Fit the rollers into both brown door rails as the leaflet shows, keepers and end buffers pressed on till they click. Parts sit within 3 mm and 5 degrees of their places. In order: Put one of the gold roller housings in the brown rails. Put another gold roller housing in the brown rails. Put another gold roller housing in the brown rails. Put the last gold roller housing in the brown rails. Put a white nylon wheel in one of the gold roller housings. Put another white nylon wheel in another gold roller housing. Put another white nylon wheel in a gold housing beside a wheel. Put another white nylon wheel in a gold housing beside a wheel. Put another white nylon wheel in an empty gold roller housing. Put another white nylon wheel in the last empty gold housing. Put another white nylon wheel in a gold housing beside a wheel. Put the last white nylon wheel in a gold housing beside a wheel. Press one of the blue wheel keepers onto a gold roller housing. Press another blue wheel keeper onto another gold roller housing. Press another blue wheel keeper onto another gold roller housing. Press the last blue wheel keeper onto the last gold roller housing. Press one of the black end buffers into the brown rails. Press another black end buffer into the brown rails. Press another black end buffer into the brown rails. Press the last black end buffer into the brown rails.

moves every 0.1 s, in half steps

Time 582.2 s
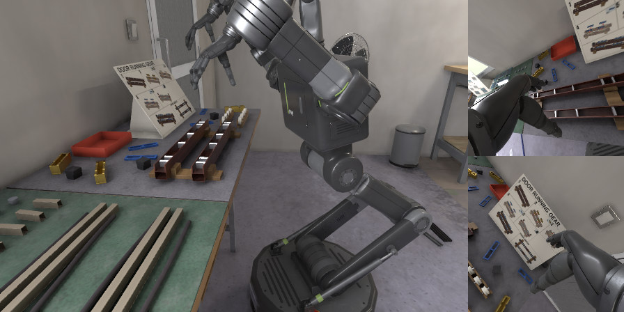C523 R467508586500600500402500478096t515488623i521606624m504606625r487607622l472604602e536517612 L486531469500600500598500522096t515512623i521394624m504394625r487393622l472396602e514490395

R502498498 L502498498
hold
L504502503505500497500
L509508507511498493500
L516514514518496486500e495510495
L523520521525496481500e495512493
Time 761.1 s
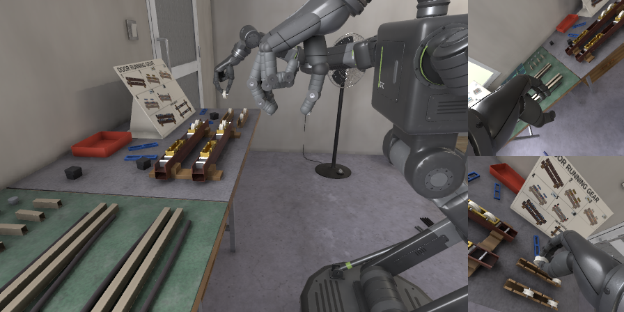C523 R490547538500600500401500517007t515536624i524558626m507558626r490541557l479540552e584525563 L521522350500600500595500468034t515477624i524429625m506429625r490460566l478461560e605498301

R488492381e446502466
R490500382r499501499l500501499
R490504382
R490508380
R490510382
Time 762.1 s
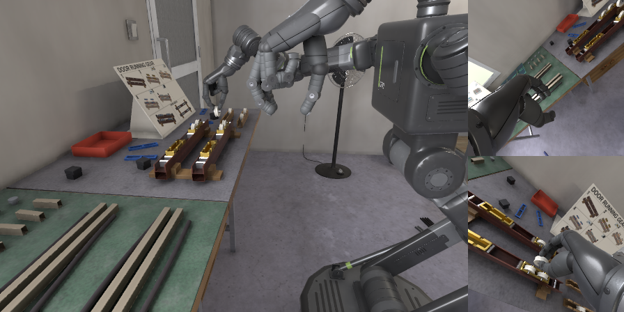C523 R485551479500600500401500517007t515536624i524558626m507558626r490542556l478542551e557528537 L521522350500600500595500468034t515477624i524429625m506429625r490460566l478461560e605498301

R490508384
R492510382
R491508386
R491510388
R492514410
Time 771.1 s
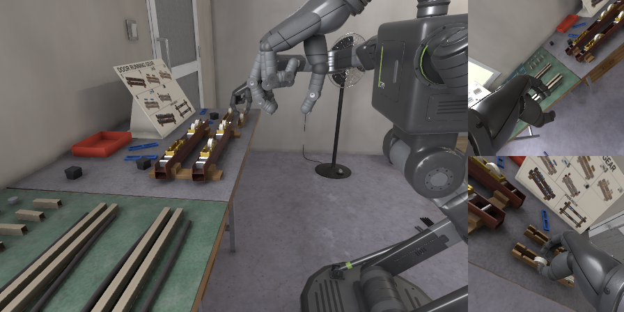C523 R508573549500600499401500517019t515530624i524564626m507564626r490540566l479539559e607528570 L521522350500600500595500468034t515477624i524429625m506429625r490460566l478461560e605498301

R500510502t500504500i500494500m500494500e498496500
Rt500504500i500494500m500494500
Rt500504500i500494500m500494500
Rt500499500i500494500m500494500
Rt500503499i499498499m500498499
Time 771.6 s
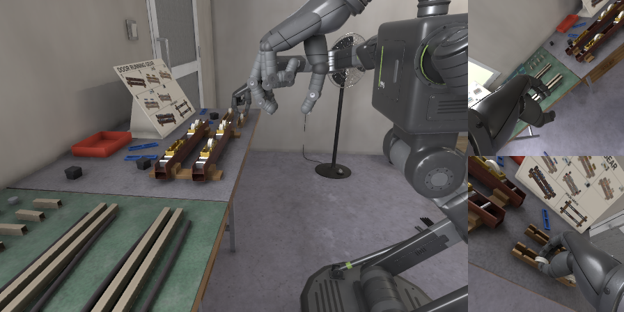C523 R508575549499600499402499517009t515533625i524557626m507557626r490540566l479539559e607527571 L521522350500600500595500468034t515477624i524429625m506429625r490460566l478461560e605498301

Rt501510497i499497498m499496497r500500499l500501499
Rt502516495i498495497m499494496r500500497l501500497
R502496500t502516495
R500482500i499493498m500493497r500500497l501501497
R500462500r500500497l501500497
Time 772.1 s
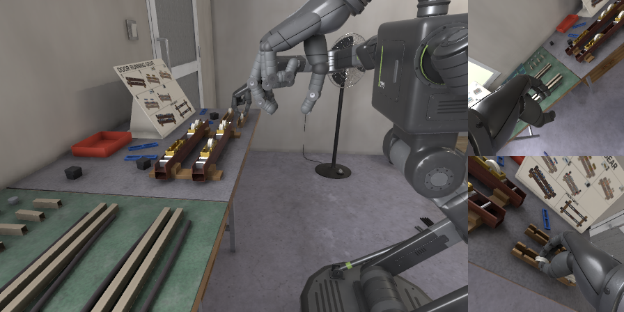C523 R508575549500600499401500517007t515535624i524557625m506557625r490540563l479539557e607527571 L521522350500600500595500468034t515477624i524429625m506429625r490460566l478461560e605498301

R497432495t501513496
R494412487r500500497l500500498
R483404465
R471412446r500501497l500501498
R460430424
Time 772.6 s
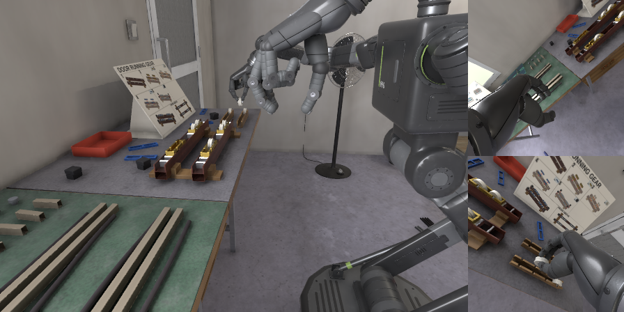C523 R505555543499600499401499517007t515535624i524556626m507557625r490540559l479540553e600524569 L521522350500600500595500468034t515477624i524429625m506429625r490460566l478461560e605498301

R453452413e412496468
R451470402r499501499l500501499e410498461
R449480400e411498456
R449490400
R449496400t502514495r500501499l500501499
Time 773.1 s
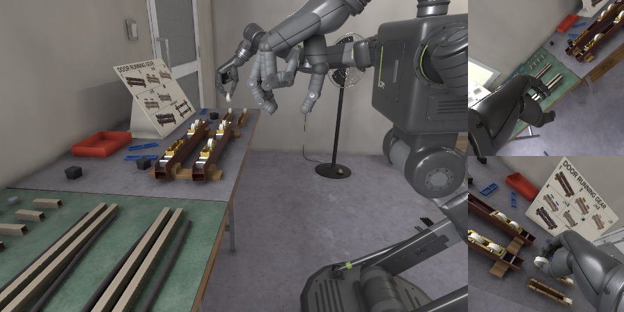C523 R493547520500600499402500517007t515535624i524556626m507557625r490541557l479541552e579524559 L521522350500600500595500468034t515477624i524429625m506429625r490460566l478461560e605498301

R449502398
R449506398
R451510400
R451510400502498500500
R449508400e436494421
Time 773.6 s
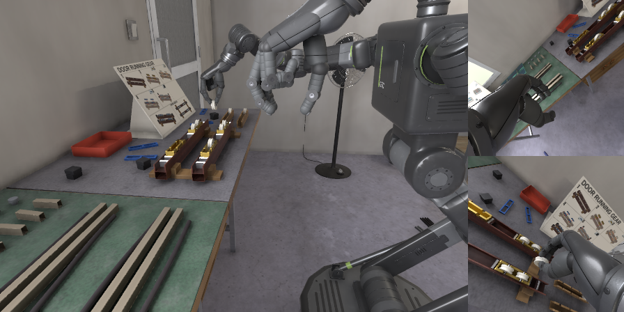C523 R482549497500600499402500517007t515535624i524557626m507557626r490542556l478542551e560525542 L520522350500600500595500468034t515477624i524429625m506429625r490460566l478461560e605498301

R449508400e441490417
R451510402e447492414
R451508402e452492409
R451508400e457490403
R451508400
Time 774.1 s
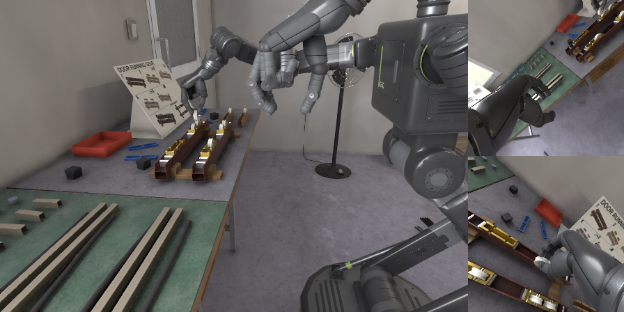C523 R468552470501600500401501516007t516535624i524557626m507557626r490542556l478542551e547523520 L520522350500600500595500468034t515477624i524429625m506429625r490460566l478461560e605498301

R453508405
R456510409
R465516429
R476520452e492490440
R489522478e498492473
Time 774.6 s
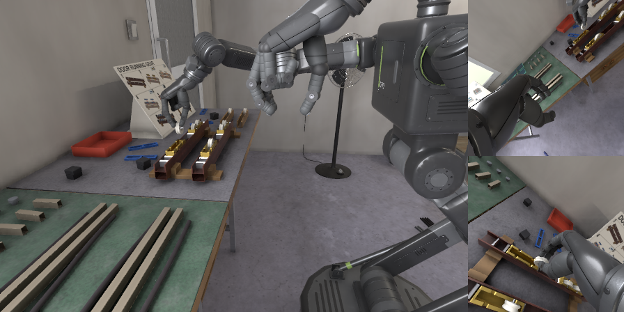C523 R458556450501600501401501516007t516535624i524557626m507557626r490542556l478542551e542520497 L520522350500600500595500468034t515477624i524429625m506429625r490460566l478461560e605498301

R497518495e499494494
hold
hold
R502498500
hold
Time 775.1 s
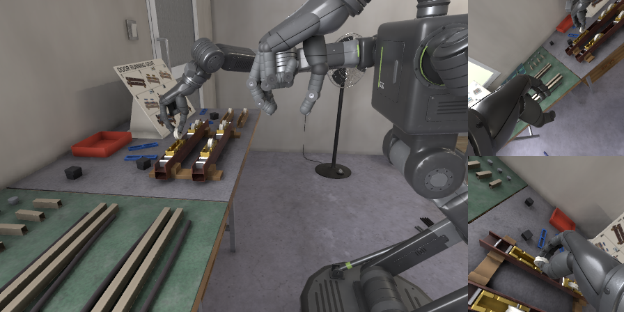C523 R457558449500600500401500517007t516535624i524557626m507557626r490542556l478542551e542520497 L520522350500600500595500468034t515477624i524429625m506429625r490460566l478461560e605498301

hold
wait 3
R504496503
R506496503
hold
hold
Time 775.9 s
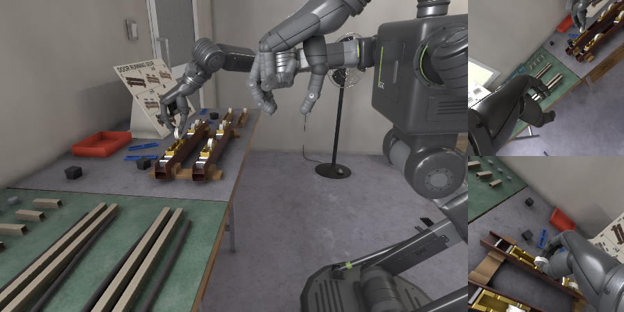C523 R458558449500600500401500516007t516535624i524557626m507557626r490542556l478542551e542520497 L520522350500600501595500468034t515477624i524429625m506429625r490460566l478461560e605498301

hold
R504500503501498510500
R504504501502494516500t501513496m499492496r500501499
R504508501502494514500
R504510501
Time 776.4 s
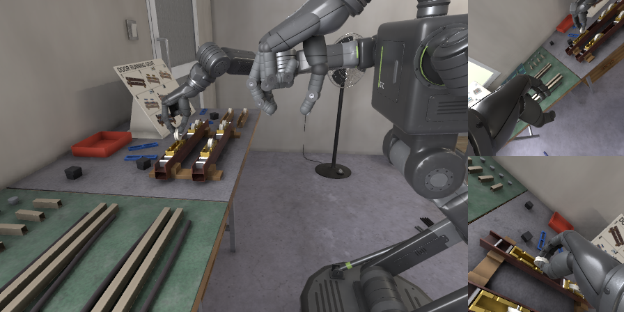C523 R458559449492600501401492514007t515535624i524557626m507557625r490543556l478542551e542522501 L520522350500600500595500468034t515477624i524429625m506429625r490460566l478461560e605498301

R502512502
R502516502
R502518502
R504518503
R502514502
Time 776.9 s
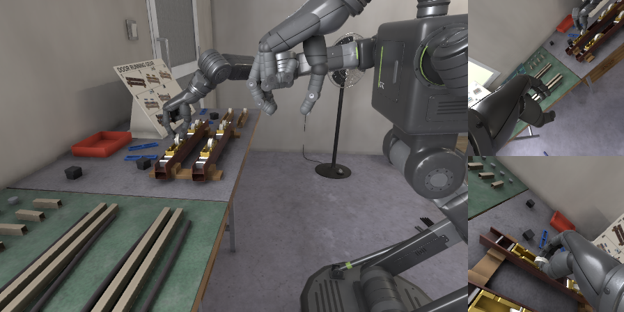C523 R458564449492600501401492513007t515535624i524557626m507557625r490543556l478542551e543525501 L520522350500600501595500468034t515477624i524429625m506429625r490460566l478461560e605498301

R502512500
R502508500
R502508502
hold
hold
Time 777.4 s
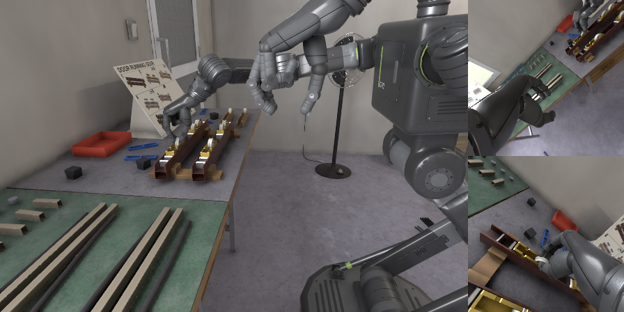C523 R458566449492600501401492513007t516535624i524557626m507557625r490543556l478542551e543526501 L520522350500600501595500468034t515477624i524429625m506429625r490460566l478461560e605498301

hold
R504498503t501510497i498494498m499494498
Rt500503499i499498499m500498499
Rt500499500i500501500m500501500
R502498502t500499500i500501500
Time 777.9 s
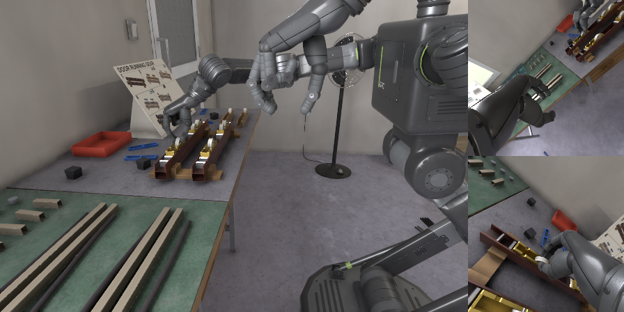C523 R458566449492600501401492513009t516534624i524558626m507558626r490543556l478542551e543526501 L520522350500600500595500468034t515477624i524429625m506429625r490460566l478461560e605498301

Rt500498500i500502500m500502500
Rt500498500i500502500m500502500
Rt500494500i500507500m500507500r500499501l500499501
Rt500495500r500499502
Rt500498500r500499505l500499504
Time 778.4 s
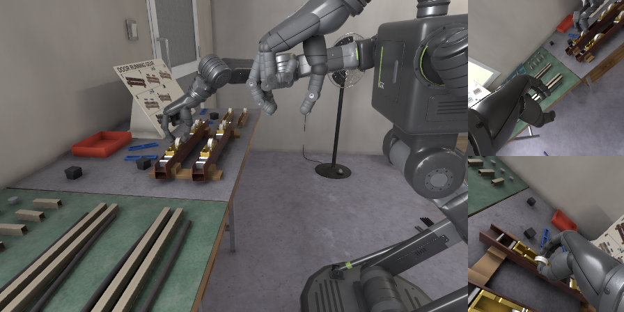C523 R458566449492600501401492513020t516528624i524564626m507564626r490542557l478541551e543526501 L520522350500600500595500468034t515477624i524429625m506429625r490460566l478461560e605498301

Rr500499504l501497505
R502494502i499500499r500499507l501498506
R504478503m499499499l500500503
R507462509t499499500i500501499m499501499r500499505l500501503
R521460539i500501500r500500502l500500502
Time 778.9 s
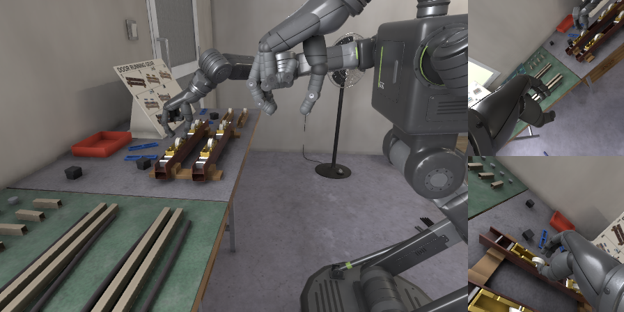C523 R458563449492600501401492513021t515529624i523565625m506565625r490540565l478540558e543525502 L520522350500600501595500468034t515477624i524429625m506429625r490460566l478461560e605498301

R538472574e517492585
R550486604t500499500
R556496611498500498500
R557502613499502496500
R558502609
